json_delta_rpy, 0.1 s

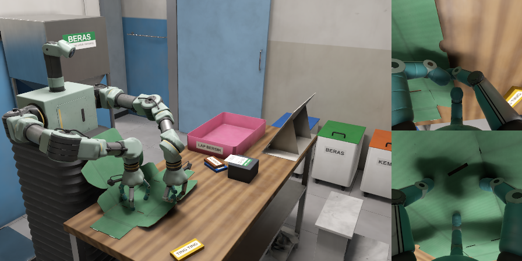R 444 -45 867, 0 1 -100, -51 86 1, 80, tips 0 -48 147, 42 24 146, -41 24 147. L 624 1 898, 6 2 -100, 93 37 7, 19, tips 0 -15 136, 16 -10 109, -16 -9 108. Base. Camera 1233 -961 1664, -45 81 -38, 88 48 1

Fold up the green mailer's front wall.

{"right": {"grip": 0.61}, "left": {"position": {"x": -4.1, "y": 0.1, "z": -6.6}, "rotation": {"roll": -0.8, "pitch": 1.9, "yaw": 1.8}, "grip": 0.08, "thumb": {"thumb_x": 0.0, "thumb_y": 3.2, "thumb_z": 1.7}}}
